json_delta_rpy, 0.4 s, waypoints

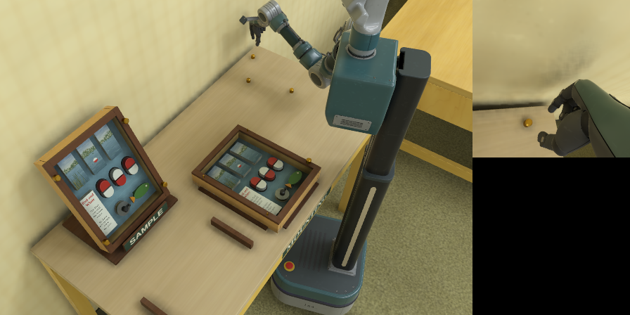R 473 -555 108, -1 1 -100, 57 -82 -1, 21, tips 15 21 125, 15 72 126, 6 44 75, -10 40 66, -22 39 60. Base. Camera 100 1062 1326, 17 -61 -77, -96 -27 0

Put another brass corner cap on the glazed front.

{"arm": {"position": {"x": 8.9, "y": -12.3, "z": -69.5}, "rotation": {"roll": -0.3, "pitch": -0.3, "yaw": 5.6}, "thumb": {"thumb_x": 0.2, "thumb_y": -0.1, "thumb_z": 0.0}, "index": {"index_x": -0.2, "index_y": 0.1, "index_z": 0.0}, "middle": {"middle_x": -0.1, "middle_y": 0.0, "middle_z": 0.0}, "ring": {"ring_x": 0.0, "ring_y": 0.1, "ring_z": 0.1}, "little": {"little_x": 0.3, "little_y": -0.1, "little_z": -0.1}}, "base": {"forward": 0.0, "left": 0.3, "turn_left": 0.0}}
